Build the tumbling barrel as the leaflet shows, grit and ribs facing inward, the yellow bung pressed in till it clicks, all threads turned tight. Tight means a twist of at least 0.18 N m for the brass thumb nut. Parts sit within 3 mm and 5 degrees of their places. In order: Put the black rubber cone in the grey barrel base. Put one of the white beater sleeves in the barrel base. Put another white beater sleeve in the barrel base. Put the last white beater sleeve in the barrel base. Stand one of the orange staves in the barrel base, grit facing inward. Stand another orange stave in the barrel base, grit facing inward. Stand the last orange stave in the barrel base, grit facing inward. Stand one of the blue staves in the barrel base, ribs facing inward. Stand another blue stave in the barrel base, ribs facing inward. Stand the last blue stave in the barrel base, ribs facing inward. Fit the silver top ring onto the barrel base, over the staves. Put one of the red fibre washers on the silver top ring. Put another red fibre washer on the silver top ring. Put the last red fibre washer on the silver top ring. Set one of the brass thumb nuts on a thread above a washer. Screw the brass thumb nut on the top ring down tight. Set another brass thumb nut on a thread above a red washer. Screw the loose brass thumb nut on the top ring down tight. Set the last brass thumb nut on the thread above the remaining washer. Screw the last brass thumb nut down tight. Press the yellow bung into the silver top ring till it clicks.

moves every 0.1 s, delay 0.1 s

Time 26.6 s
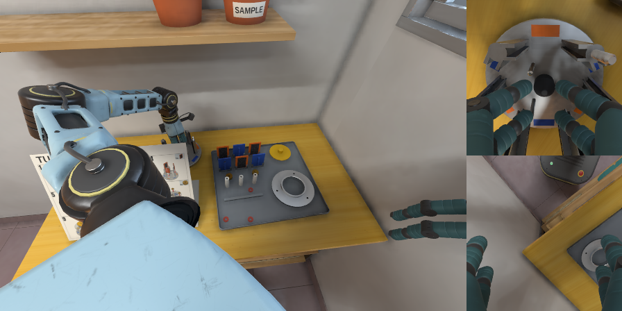C550 R582579267500600500415500553112t519434631i519566631m481566631r481434631e598514192 L441645385500600500553500415023t519519631i519480631m481480631r481519631e413558321 E549550

L512458488
L524455476
L540465462
L552479451t500499500
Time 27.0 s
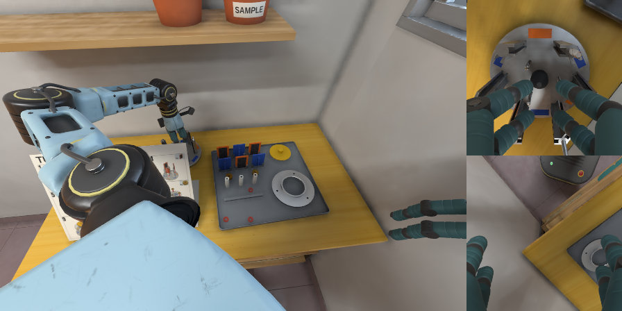C550 R582579267500600500415500553112t519434631i519566631m481566631r481434631e598514192 L445634381500600500553500415022t519519631i519481631m481482631r481518631e409557316 E549550

L560492444
L564501440e502498503
L565506438e507501509
L565509438
